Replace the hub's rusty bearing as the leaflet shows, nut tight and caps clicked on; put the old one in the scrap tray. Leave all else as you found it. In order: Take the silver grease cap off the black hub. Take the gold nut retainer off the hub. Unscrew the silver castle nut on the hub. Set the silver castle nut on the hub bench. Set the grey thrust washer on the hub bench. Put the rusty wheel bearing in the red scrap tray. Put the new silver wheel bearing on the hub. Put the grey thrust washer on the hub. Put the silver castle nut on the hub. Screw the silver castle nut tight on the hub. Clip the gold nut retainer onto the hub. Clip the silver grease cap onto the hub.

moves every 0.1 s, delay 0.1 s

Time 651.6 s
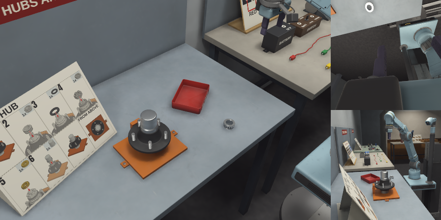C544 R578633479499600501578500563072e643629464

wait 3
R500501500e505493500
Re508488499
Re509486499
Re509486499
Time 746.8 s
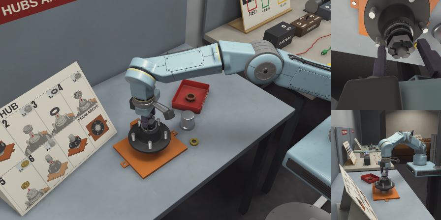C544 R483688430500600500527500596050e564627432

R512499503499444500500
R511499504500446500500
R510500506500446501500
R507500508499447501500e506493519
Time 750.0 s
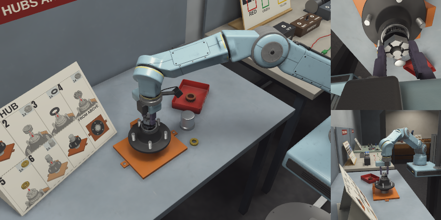C544 R487687433499600500447500585035e567621438

R493501499500554499500
R492501501500556499500
R493501502500557499500
R493501504500556499500
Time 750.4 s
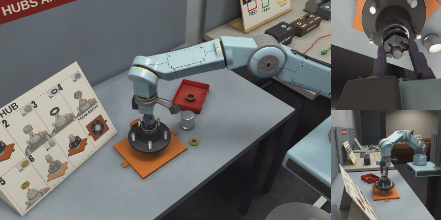C544 R483687432499600500526500597035e565626433

R494501505500556499500
R496501506500556499500
R497502507500555499500
R499502508500554499500
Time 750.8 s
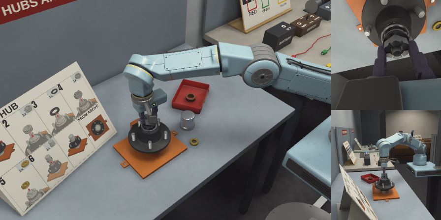C544 R481687434499600500589501545035e562632431

R500502507500552499500
R502502507500551499500
R503502506500550499500e503495503
R504502506500550499500
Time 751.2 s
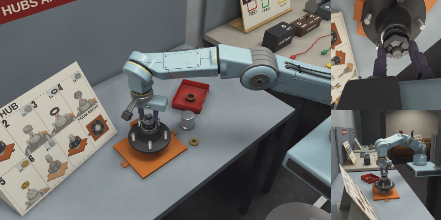C544 R480687438499600501595501468035e562633430

R505502505500551499500
R506502504500551499500
R507501503500549499500
R506501501500544499500
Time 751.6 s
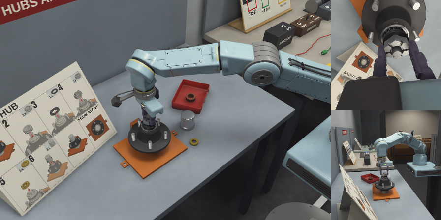C544 R483687440499600500546501411035e563629430

R505501500500532500515
R502501500500515500500
R501501499
hold
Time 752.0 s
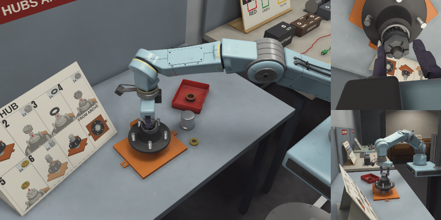C544 R485688441499600501501501400049e565625428

R498500501499491499500
R495500504499475500500
R492500504500461500500
R491500500500455500500
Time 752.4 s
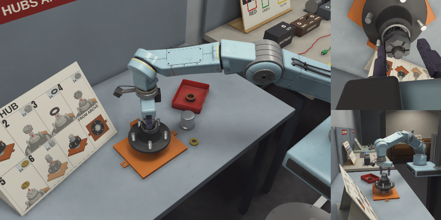C544 R484688441500600500518500402050e564627430

R491501495500452500500
R492500493500451500500
R493499492499451500500
R495501492499451500500
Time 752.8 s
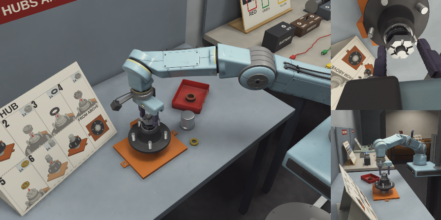C544 R480687440500600500577500436050e561635432

R498501490500450500500
R500499488500449500500
R501500488500447500500
R503501490500446500500
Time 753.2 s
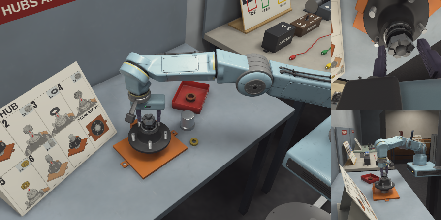C544 R479687435500600500600500507050e560640431

R506499490499445500500
R508499491499444500500
R510500493500445501500
R511500495500445501500
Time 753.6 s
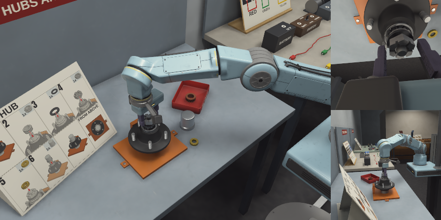C544 R481688431500600500563500578050e562632430

R512499497500445500500
R512500500500444500500
R512499502500445500500
R511499505500444500500
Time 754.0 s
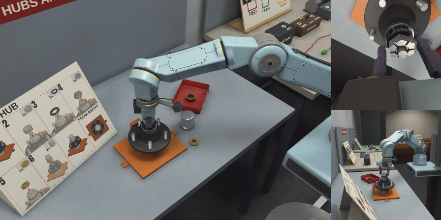C544 R486688430500600500484500599050e566623433

R509500507499446500500
R507499508499448500500
R505500509500449500500
R503500510500449500500
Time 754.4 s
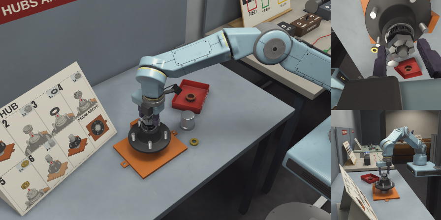C544 R490688433500600500417500556050e569618439

R502500511499450500500
R500500511499452500500
R495500508500455501500
R492500504500462501500
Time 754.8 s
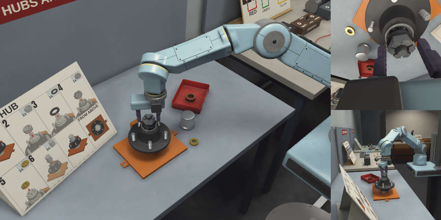C544 R491687437500600500401500484050e569618445

R494500502500477500500
hold
hold
hold
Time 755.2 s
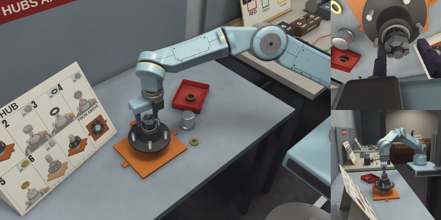C544 R489687438500600500414500449050e568621446

R499500500500501500460
R499500500500500500460
R499500500500500500460
R499500500500501500460
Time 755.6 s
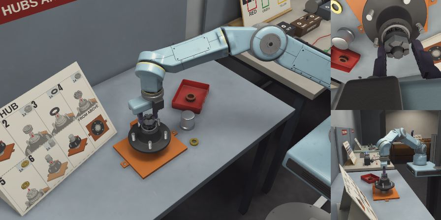C544 R489687438500600500414500448036e568621446

hold
hold
R501501499500509500500
R502501496500525500500e501498501
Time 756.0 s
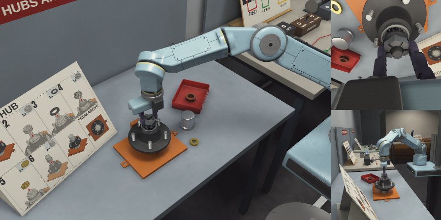C544 R488687438500600500413500450035e568622446

R502501494500538500500
R501501493500545500500
R500501493500548500500
R499501493500549500500
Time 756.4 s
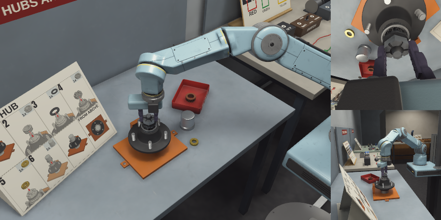C544 R489687436500600500400500506035e568620445

R498502493501551500500
R496502494501552499500
R495501494500553499500
R494502496501553499500
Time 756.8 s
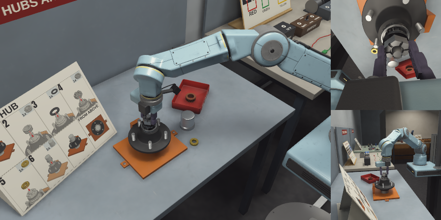C544 R487687433499600500433500574035e567620439

R493502497501554499500
R493502499500555499500
R493502500500556499500
R493502502500556499500
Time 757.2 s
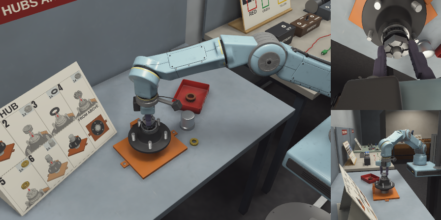C544 R484687432499600500508500600035e565624434

R493502503500556499500
R494502505500556499500
R495502506500556499500
R497502507500555499500
